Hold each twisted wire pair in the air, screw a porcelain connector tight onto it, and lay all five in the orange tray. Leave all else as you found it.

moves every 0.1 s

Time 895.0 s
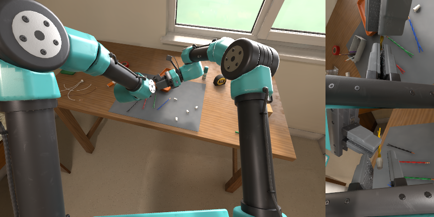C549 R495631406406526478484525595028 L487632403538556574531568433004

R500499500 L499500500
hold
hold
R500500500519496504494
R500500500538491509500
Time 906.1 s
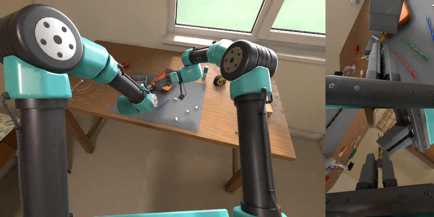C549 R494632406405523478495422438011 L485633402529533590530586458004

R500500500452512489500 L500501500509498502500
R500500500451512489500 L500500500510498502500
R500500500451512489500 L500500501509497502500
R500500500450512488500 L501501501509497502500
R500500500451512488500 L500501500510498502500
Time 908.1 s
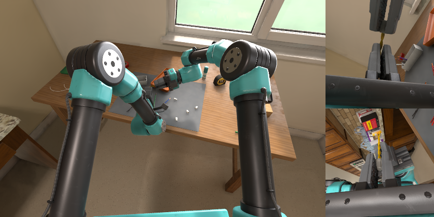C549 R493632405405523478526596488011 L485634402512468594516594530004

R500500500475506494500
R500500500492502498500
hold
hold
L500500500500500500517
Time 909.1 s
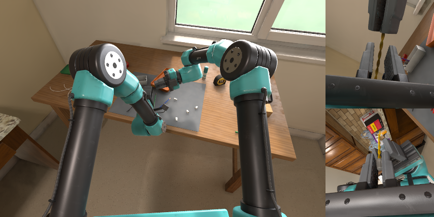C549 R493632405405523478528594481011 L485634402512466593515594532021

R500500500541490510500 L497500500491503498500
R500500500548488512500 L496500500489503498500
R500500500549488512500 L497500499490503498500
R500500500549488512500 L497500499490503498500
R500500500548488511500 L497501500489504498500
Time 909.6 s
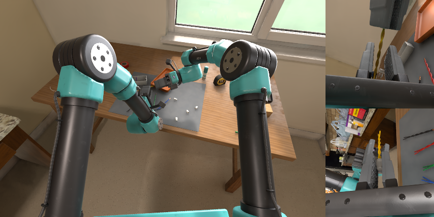C549 R493632405405523478502574568011 L483634402517484597520597512021

R500500500548488511500 L496501500489504498500
R500500500549488512500 L496501499490503498500
R500500500549488512500 L497500500490503498500
R500500500548488512500 L497500500490503498500
R500500500548488512500 L496501499490503498500
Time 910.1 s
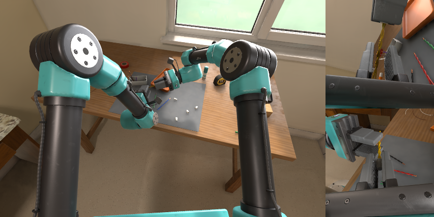C549 R493632405405523478474487596011 L481634402523502597525597492021

R500500500549488512500 L496501499489504497500
R500500500549488511500 L497500500489504497500
R500500500550488511500 L497500500490503498500
R500500500548488512500 L497501500490503498500
R500500500549488512500 L496500499490504498500
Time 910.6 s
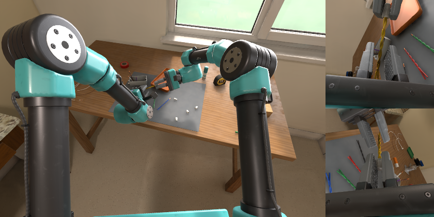C549 R493632405405523478470412537011 L480635402530520593528592472021

R500500500549488511500 L497500499490503497500
R500500500549488511500 L497501500490503497500
R500500500548488512500 L496501500490504498500
R500500500549488512500 L496501499489503498500
R500500500549488511500 L497501499489503497500
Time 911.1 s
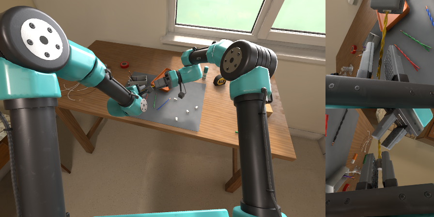C549 R493632405405523478492417445011 L478635401536536586530583453021

R500500500549488511500 L497500500490503497500
R500500500550488512500 L496501500490503497500
R500500500549488512500 L497501500490503497500
R500500500548488511500 L496501499490504498500
R500500500549488511500 L496501499490504498500
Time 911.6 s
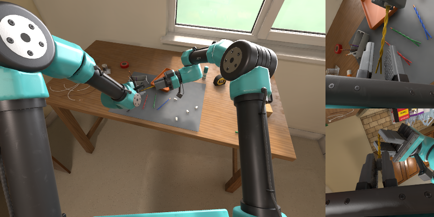C549 R493632406405523478522497402011 L476636401544549575531570436021

R500500500549488512500 L497501499490503497500
R500500500550487512500 L497501500490503497500
R500500500548488511500 L496501500490503497500
R500500500534492508500 L497500499493502498500
R500500500515497504500 L499500499
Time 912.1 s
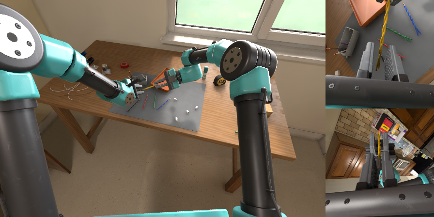C549 R493632405405523478532569435011 L474636401550558564531558424021

L500501500499500500500
L500501500500500500479
L500500500500500500500
hold
hold
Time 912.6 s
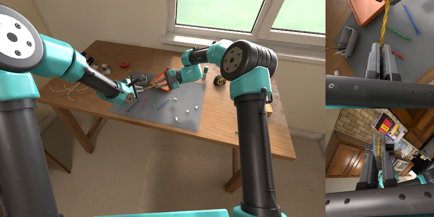C549 R493632405405523478532570435011 L474636401550558564531557424005

hold
hold
R500500500499500500500
R500500500485503496500 L501500500503499500500
R500500500465508491500 L501500500507498501500
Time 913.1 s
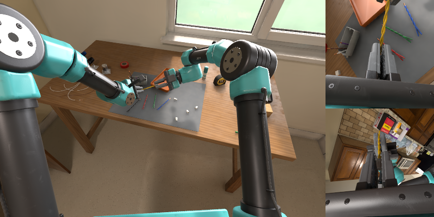C549 R493632406405523478532556423011 L475636401549556567531560426005

R500500500454511489500 L500499500509498502500
R499500500452512489500 L500499501509498502500
R500500500451512488500 L501500501510498502500
R500500499451512488500 L501500500510498502500
R499500499450512488500 L500500500509498502500
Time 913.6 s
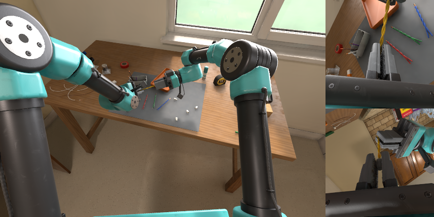C549 R493632405405524478513465407011 L474636401544545578531573440004

R499500500451512489500 L500500501509498502500
R500501500451512489500 L501500501510498502500
R500501500451511489500 L501500501510498502500
R499500499450512488500 L500499501509498502500
R499500499451512488500 L500500500509498502500
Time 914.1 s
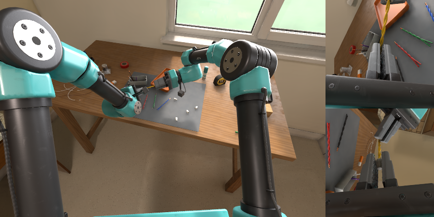C549 R493632405405523478482405475011 L474636401539532586530584455004

R499500500451512489500 L501500500510498502500
R499501500451512489500 L501500501509498502500
R499500500451512488500 L501499501509498502500
R499500500451512488500 L501500500510498502500
R499500500452512488500 L501500500510498502500
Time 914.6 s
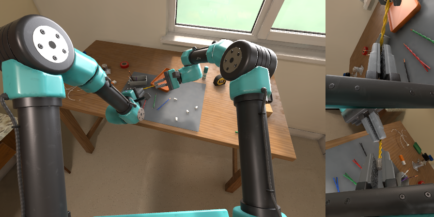C549 R493632405405523478468431565011 L474636401534517592528592472004

R499500500452512489500 L501500501509498502500
R499500500451512489500 L501500501509498502500
R499501499451511489500 L501500500509498503500
R499501499450512488500 L501500500510498503500
R499500500451512488500 L501500501510498502500
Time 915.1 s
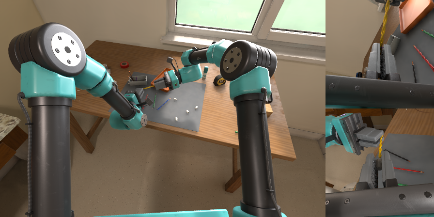C549 R493632405405523478483520596011 L474636401529502596525596491004

R499500500451512488500 L501500501509498502500
R499500500451512488500 L501500501509498502500
R499500500451512488500 L501500500510499502500
R499500500451512489500 L500500500510499502500
R499500500452512489500 L501500500509498502500
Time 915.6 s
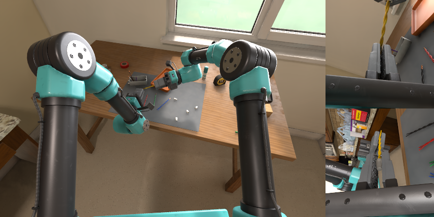C549 R493632405405523478513591540011 L474636401525486596521597509004

R499501500451512488500 L501500500510498502500
R499500500451512488500 L501500500510498502500
R500500500458510490500 L501500501508499502500
R502499500477506495500 L501499501505499501500
R502500500
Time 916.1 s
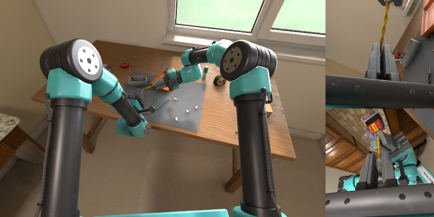C549 R493632405405523478528592473011 L475636401523474594518596522005

R502500500 L500500500500500500500
hold
hold
R501500501500500499515
hold
hold
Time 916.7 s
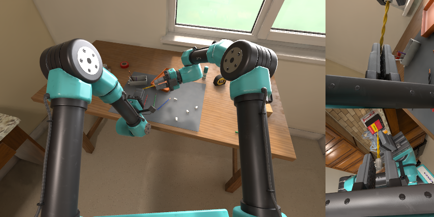C549 R494632406405523478529592473023 L475636401524474594518596522005

hold
R501499500
R511497502
R525494506
R537491509 L501501505495497497500
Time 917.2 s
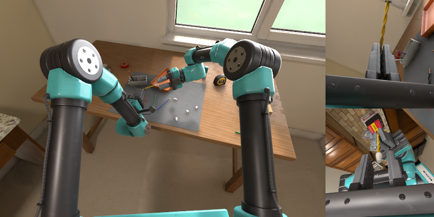C549 R499630407405524478529592473026 L474636401524474594518596522004

R544489510501499501500 L503503512489494494500
R549490505 L506503517485492492500
R547491498499500500500 L506504520484492492500
R531493496 L507505520485492492500
R511498498 L507506521485492492500
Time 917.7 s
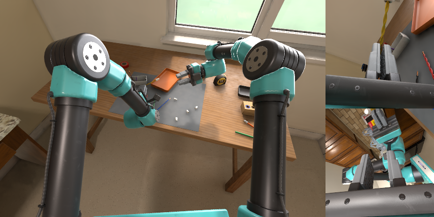C549 R522625408405523478529592473026 L477638410509496600530596501004

L507505521484492492500
L507505520484492492500
L508505520485492492500
L508506520485492492500
L507506520485493492500
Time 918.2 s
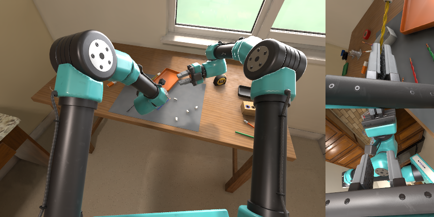C549 R522625408405523478529592473026 L481642422495525597546587480004

L507506520485493491500
L508506519485493491500
L508506518486494491500
L508507519487494490500
L508507519487494490500
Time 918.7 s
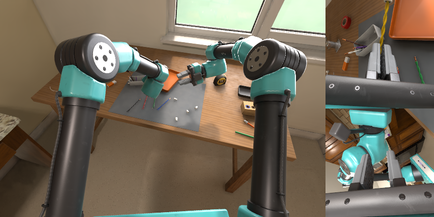C549 R522625408405523478529592473026 L486645432489551585563570466004

L507507518487494490500
L507507519488495490500
L508509519488495490500
L508509518488494490500
L508510518488494489500
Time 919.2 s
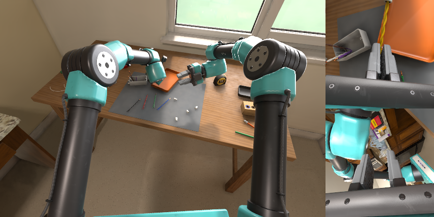C549 R522625408405523478529592473026 L491649443492572569579547461004

L507511517488495489500
L506513516487495490500
L507515514487495490500
L506516510487495489500
L504516506487496488500
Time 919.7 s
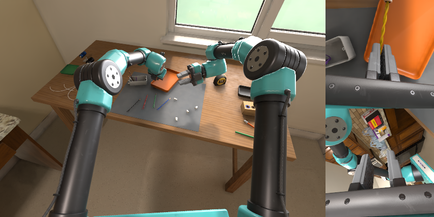C549 R522625408405523478529592473026 L495656451502587550590520461004

L502510502491498492500
hold
hold
hold
L498511500
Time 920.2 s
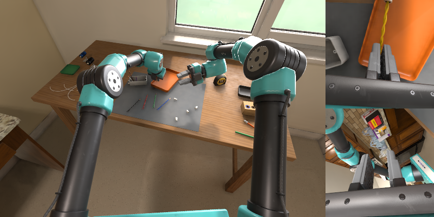C549 R522625408405523478529592473026 L496658452508590543592510461004

L497520500
L498518500500499500500
L499510500
L500506500
L500504500500500500511
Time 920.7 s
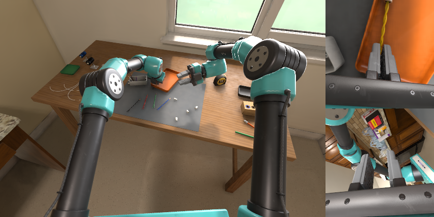C549 R522625408405523478529592473026 L495666452507590543592510462004

L502501499
L503501498
L503500499
hold
hold
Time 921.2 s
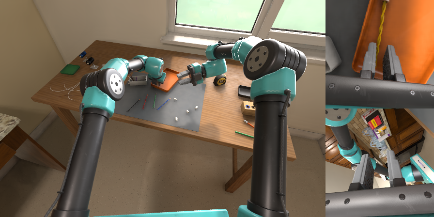C549 R522625408405523478529592473026 L496666451507590543592510462015

hold
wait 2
R503503501505496496500 L500488497
R505506501510491492500 L498476493500501500513
R504509501511489491500 L495473488499501499500
R502513502511489491500 L491479482498502499500
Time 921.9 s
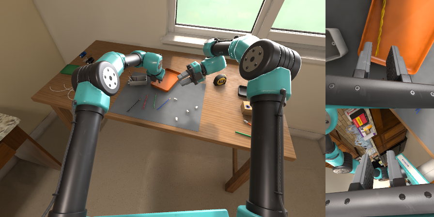C549 R524629409412537470541591490026 L494657447509590542592509461028

R501514503512489491500 L484483475498503499500
R500514503512489490500 L477487469498503498500
R499514503511489490500 L472491465497502498500
R498513503511489491500 L470496464497502498500
R499514503512489491500 L470499464497503498500
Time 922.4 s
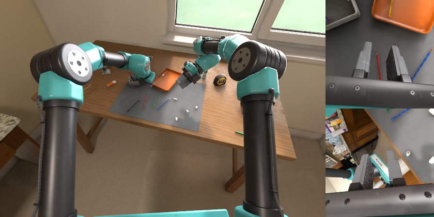C549 R524636411427558464555581520026 L481652429513592538590505456028

R499514503512489491500 L470501465497503499500
R498514503511489490500 L470504465498503499500
R498513503511489490500 L470508466498502498500
R498513503511489491500 L476513473497502498500
R500513504511489491500 L484515481497502499500
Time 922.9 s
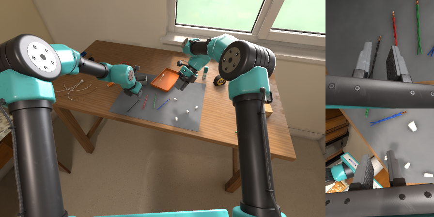C549 R523644412447577465561563548026 L466656412518593533588501452028

R499513504511488490500 L491510490
R499513503511488491500 L497503497
R499514503512489491500 L500501500500501500500
R499513504512489491500 L501500500
R499512504511489491500
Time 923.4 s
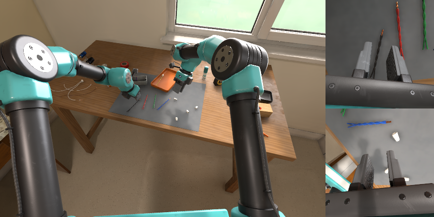C549 R523651414469591474556540572026 L465657411518593533587500451028

R499512504511489491500
R499512504511489491500
R499513504511489491500
R499513503511488491500
R500512503511488491500
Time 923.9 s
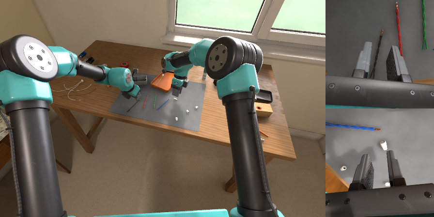C549 R522658416490599489543515589026 L465657411518593533587500451028

R501510503511489491500
R501508502510490492500
R501504501506493495500
hold
hold
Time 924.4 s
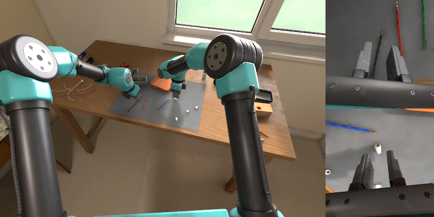C549 R523661417500600500532500595026 L465657411518593533587500451028

R500500500
R501501499 L500502500500500500490
R504508497 L499511499500502500500
R508515496 L499520497500505500500
R507518497 L500521497
R503515499 L500516499
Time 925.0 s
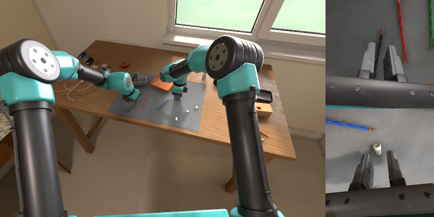C549 R525666416500600500532500595026 L465664410520593532585500447018

R501512499 L499512500
R500509499 L499508500
R500505500 L500505500
R500502500
R500502500
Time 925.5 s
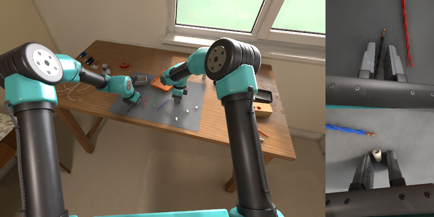C549 R525670416500600500532500595026 L465668410520593532585500447018

hold
R500502500500500500474 L500502500500500500482
hold
hold
hold
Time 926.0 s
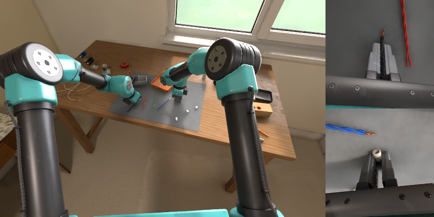C549 R525670416500600500532500595010 L465668410520593531585500447005

hold
hold
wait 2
R500487500 L500495501
R501473500 L499489500501501501500
R504471500498497498500 L497484498506503504500
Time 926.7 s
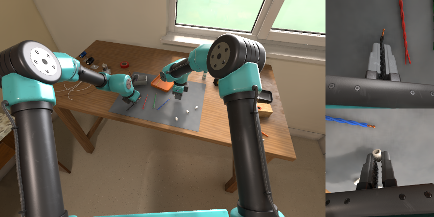C549 R526662416500600500531500595010 L464665410519592533584502446004

R507478500497494496500 L494484496511505508500
R507478500497494496500 L492482493512505510500
R507475500496494495500 L490479491512506510500
R506473500496494495500 L491479490511507509500
R504473500497494496500 L491479490511507509500
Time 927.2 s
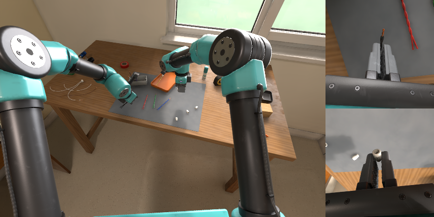C549 R530649416509599494520504598010 L460654405509585552575529440004

R502475500497494496500 L493480489510506509500
R499475499497494496500 L495480489510506508500
R496475499497494496500 L499480489510507508500
R494476498497494496500 L504480490510507508500
R492477497496494496500 L509481491511507508500
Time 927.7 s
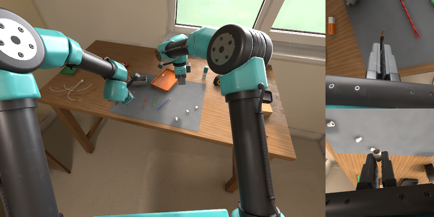C549 R528635415517598490509509599010 L459643399506574567560551439004

R487477497496493495500 L516483494512507508500
R483479496496493495500 L522485498514507508500
R478484494496493495500 L525488501516508507500
R476489493496494496500 L527491503516508506500
R473493493496493496500 L528492504516508505500
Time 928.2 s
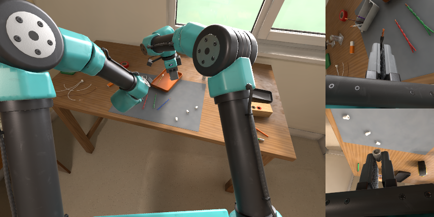C549 R517626412527595485497516599010 L472636399509554584544574448004

R474498493497493496500 L528493504516509504500
R472503493496493495500 L528494505517509504500
R475504493496493495500 L527494505517509504500
R478506494496493495500 L524496504517509504500
R484505496497494496500 L518497504515508503500
